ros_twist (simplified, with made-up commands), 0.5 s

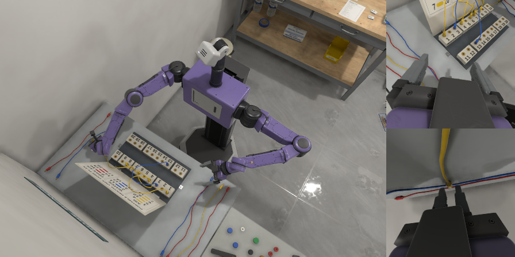R 627 -496 881, -9 -76 -64, 99 -11 0, 21. L 445 214 1055, 53 -59 -61, -75 -66 -1, 94. Base. Camera 829 405 2477, -36 -25 -90, -59 81 1

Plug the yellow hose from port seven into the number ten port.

right_twist: {linear: {x: 0.001, y: 0.001, z: -0.009}, angular: {x: 0.00, y: 0.00, z: 0.00}}
right_gripper: {position: 0.000}
left_twist: {linear: {x: 0.000, y: 0.000, z: 0.000}, angular: {x: 0.00, y: 0.00, z: 0.00}}
left_gripper: {position: 0.094}
cmd_vel: {linear: {x: 0.000, y: 0.000}, angular: {z: 0.000}}
